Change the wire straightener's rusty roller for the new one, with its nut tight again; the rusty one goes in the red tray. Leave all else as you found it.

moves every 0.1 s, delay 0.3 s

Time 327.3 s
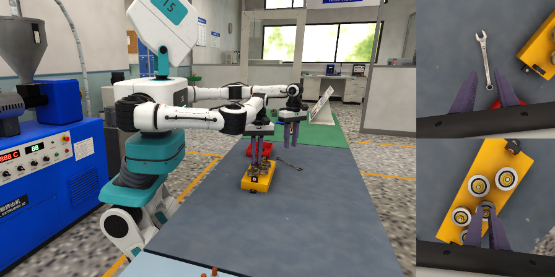C516 R551604526501600501401500517012e518542458 L597598563500600500409500458034e534539602

R499500498500554501500
R499500498500553500500e500506501
R499500499499553500500
R499500499499552501500
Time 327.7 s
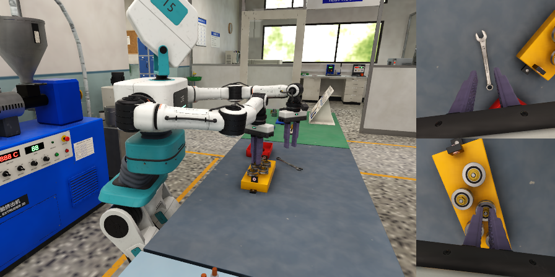C516 R551604526501600500446500584012e518543459 L597598563500600500409500458034e534539602

R498500499500547501500
R498500499500538500500
R498500499500521500500
R499500499500507501500
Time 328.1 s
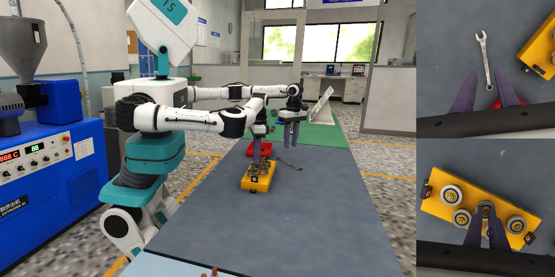C516 R551604526501600500513500599012e517545459 L597598563500600500409500458034e534539602

hold
hold
R499500500499505500500
R499500500499512500500
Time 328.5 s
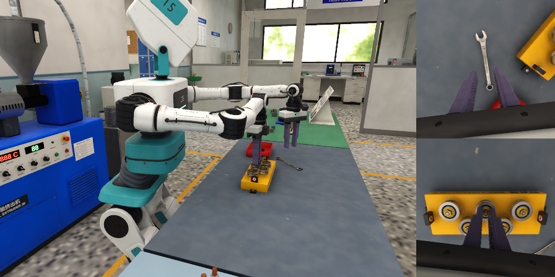C516 R551604526500600500548500588012e517545459 L597598563500600500409500458034e534539602

R499500500500514501500
R499500500500513501500
R499500500500513500500
R499500500500514500500
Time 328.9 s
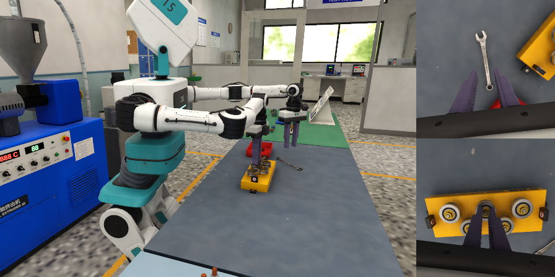C516 R551604526501600500556500583012e517545459 L597598563500600500409500458034e534539602

R499500500500514500500
R499500500500514500500
R499500500500514501500
R499500500500514501500
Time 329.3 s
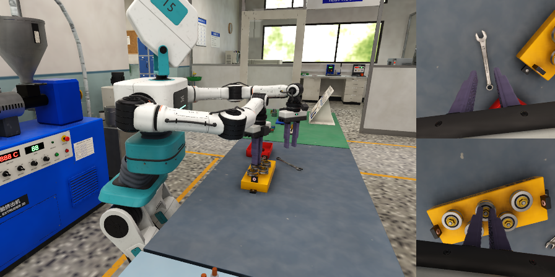C516 R551604526500600500573500569012e517546459 L597598563500600500409500458034e534539602

R499500500500514500500
R499500500500514500500
R499500500500515500500
R500500500500499500500
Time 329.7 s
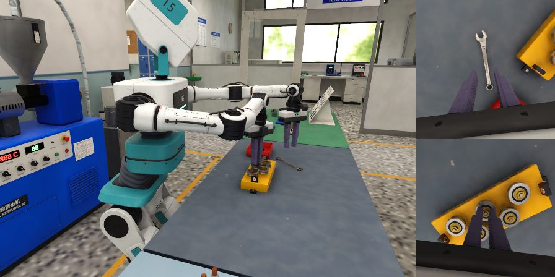C516 R551605526500600500587500549012e517546459 L597598563500600500409500458034e534539602

hold
hold
hold
hold
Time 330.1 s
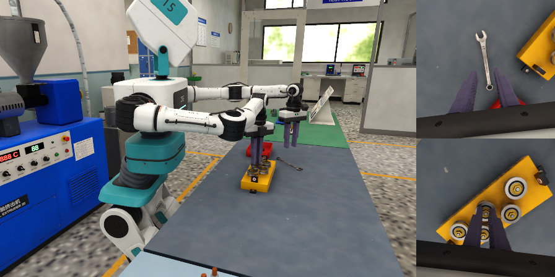C516 R551605526500600500590500543012e517546459 L597598563500600500409500458034e534539602

R500500500500500500510
hold
hold
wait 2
R500498500 L500503500
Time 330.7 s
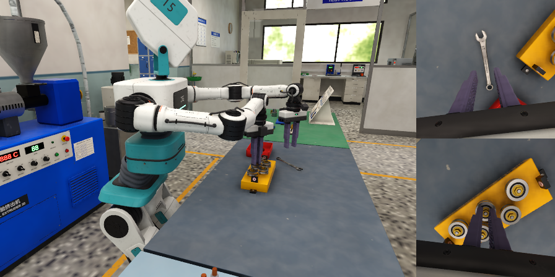C516 R551605526500600500590500543019e517546459 L597598563500600500409500458034e534539602

R500495500 L500507500
R500490498 L500514500
R499486496500500499500 L500520500
R498485488501500497500 L500526500500499500500
R497485479503500496500 L500529500
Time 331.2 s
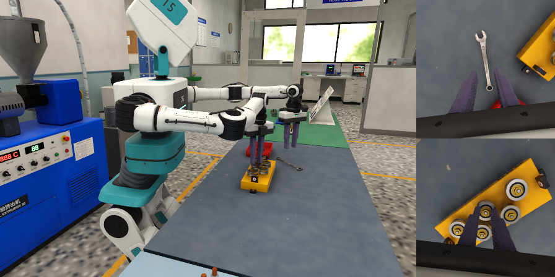C516 R551603526500600500590500543022e517545459 L597600562500600500409500458034e534540602

R496487468504500494500 L499528499
R494489459504500492500 L500524500
R492491455505500492500 L500518500
R492492453506500492500 L500512500
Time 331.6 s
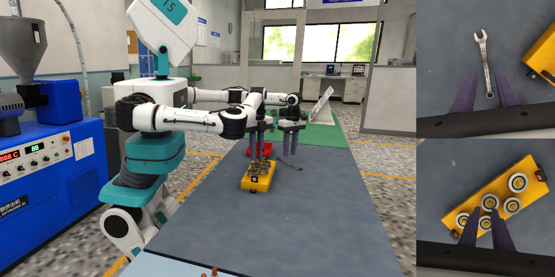C516 R550596519506600503590493543022e517544446 L597612563500600500410500457034e533546602

R493492453505500491500 L500507500
R493491453505500491500 L500504500
R492491453505500491500 L500502500
R492491452505500491500
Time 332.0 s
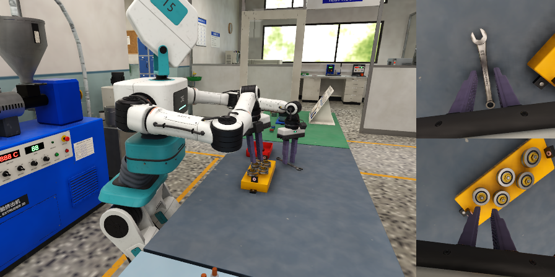C516 R547592499520597511588477542022e507546420 L597619563500600500410500457034e533548602

R493491452505500492500
R492491453505500492500
R493492457505500492500
R494493462504500493500
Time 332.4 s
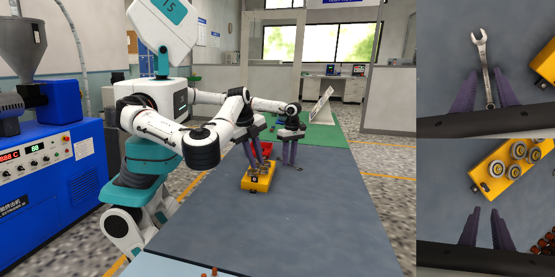C516 R544588480533593518584462539022e492547402 L597620562500600500410500457034e533549602

R496494471503500494500
R497496482502500496500
R498498491
hold
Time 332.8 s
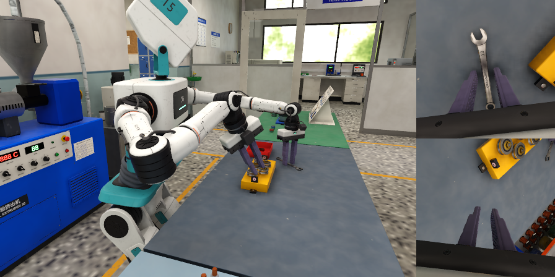C516 R541584459545585526577448536022e463546385 L597620562500600500410500457034e533549602

hold
L500500500500500500466
hold
hold
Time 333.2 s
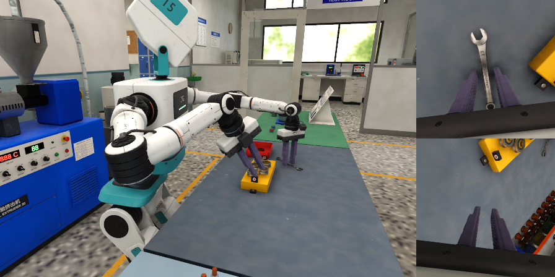C516 R540583456547584527576446535022e459546384 L597620563500600500410500457034e533549602

hold
hold
hold
hold
hold
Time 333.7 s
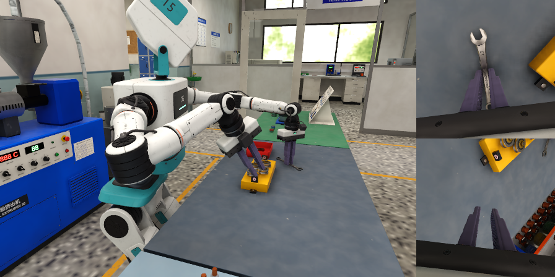C516 R540583456547584527576446535022e459546384 L597620562500600500410500457012e533549602

L500497500
L500492500
L500484500
L500477500
L500472500
L499470500
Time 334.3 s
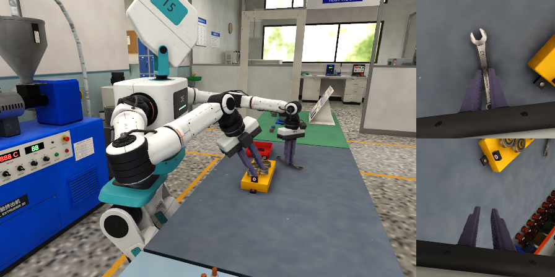C516 R540583456547584527576446535022e460546384 L597617563500600500410500457012e533548602

L493472497500497500500
L486476494500495500500
L476483492500492501500
L467490488500488501500
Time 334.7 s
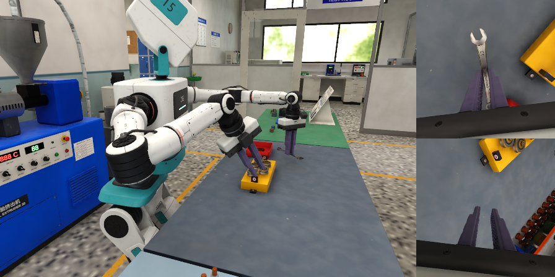C516 R540583456547584527576446535022e460546384 L596603562501600500410501456012e533542604

L460496485500485500500
L454498483500484501500
L452499483500484501500
L453500483499483501500
